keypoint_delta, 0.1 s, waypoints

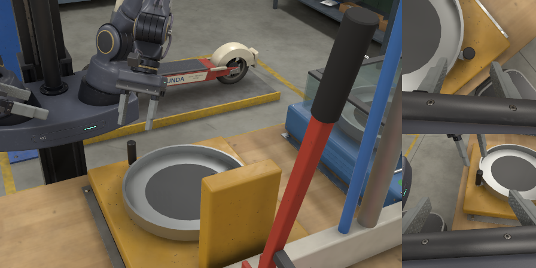R -339 502 833, 73 52 44, 57 -11 -81, 110. L -141 606 930, -16 86 -48, -95 0 32, 60. Camera 1645, 2 56 83, 100 -3 0

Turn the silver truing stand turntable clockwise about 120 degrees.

R500501500 L494531483501499501501499500
